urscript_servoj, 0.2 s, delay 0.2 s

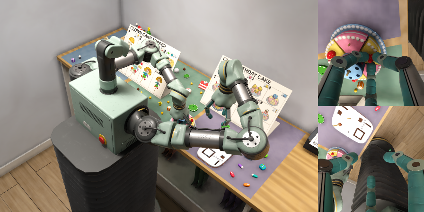R joints 130 67 -98 124 -109 133 8, 331 -330 1111, 0 0 -100, -100 -5 0, 53, tips 0 -35 147, 30 17 147, -30 18 146. L joints 92 -3 -107 105 -128 93 -83, 387 -86 841, 14 4 -99, -96 -24 -15, 9, tips 0 12 146, 11 -6 146, -11 -6 146. Torso joints 331. Base. Camera -523 -760 2018, 54 49 -68, 70 -71 4
servoj([2.2776, 1.1774, -1.7053, 2.1696, -1.9104, 2.3238, 0.1382]) # right
rq_move(159) # right
set_thumb([0.000, -0.035, 0.147]) # right
set_index([0.030, 0.017, 0.147]) # right
set_middle([-0.030, 0.018, 0.146]) # right
servoj([1.6037, -0.0522, -1.8657, 1.8346, -2.2331, 1.6212, -1.4561]) # left
rq_move(239) # left
set_thumb([0.000, 0.012, 0.146]) # left
set_index([0.011, -0.006, 0.146]) # left
set_middle([-0.011, -0.006, 0.146]) # left
set_torso([0.331])
set_base([0.000, 0.000, 0.0000])

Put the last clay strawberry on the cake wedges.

rq_move(160) # right
rq_move(244) # left
set_thumb([0.000, 0.013, 0.146]) # left
set_index([0.010, -0.006, 0.146]) # left
set_middle([-0.010, -0.006, 0.146]) # left
set_base([0.000, 0.000, -0.0003])
